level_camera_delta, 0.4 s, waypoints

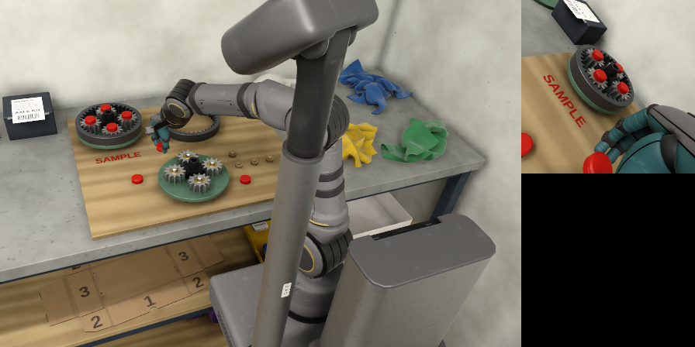R -172 710 948, 0 100 1, -53 -1 85, 21, tips 13 23 104, 20 56 105, 5 57 105. Base. Camera 814, 6 63 77, 100 -10 0

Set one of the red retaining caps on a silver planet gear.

R535507462499482499485t501514497i499494498m500493498 B500500500
